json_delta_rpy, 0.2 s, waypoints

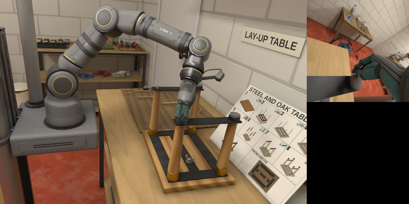R 401 -292 258, 0 0 -100, -67 -74 0, 0, tips 14 50 99, 21 44 103, 4 46 106. Base. Camera 119 -835 571, 30 87 -40, 95 -29 9

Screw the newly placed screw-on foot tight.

{"arm": {"position": {"x": 1.1, "y": 1.0, "z": -0.2}, "rotation": {"roll": -0.2, "pitch": 0.0, "yaw": -0.2}, "thumb": {"thumb_x": -1.0, "thumb_y": 3.4, "thumb_z": -3.0}, "index": {"index_x": -0.9, "index_y": -5.5, "index_z": -1.5}, "middle": {"middle_x": -0.5, "middle_y": -11.5, "middle_z": -6.0}}, "base": {"forward": 0.1, "left": 0.1, "turn_left": 0.0}}
